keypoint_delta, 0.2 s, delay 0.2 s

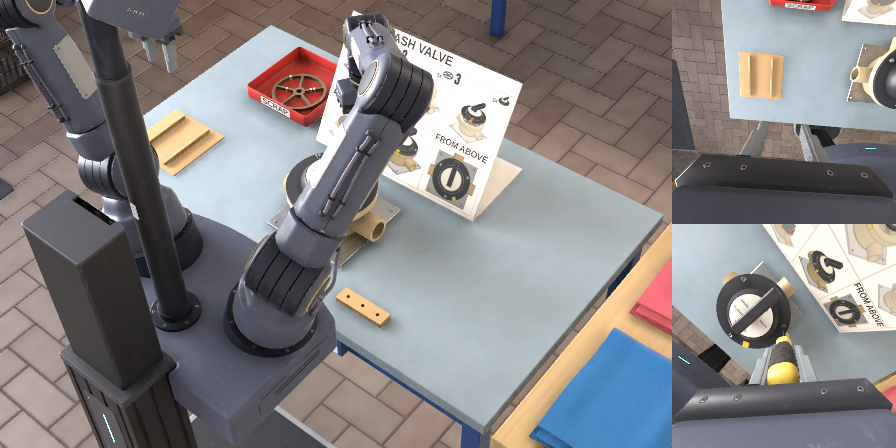R -2 1288 1444, 0 100 0, 96 0 27, 29. L -408 1233 1617, 0 100 0, 76 0 -65, 46. Base. Camera 1540, -4 73 68, 100 5 0

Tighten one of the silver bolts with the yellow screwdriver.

R497503500533500527469499475 L500500500 B500500500
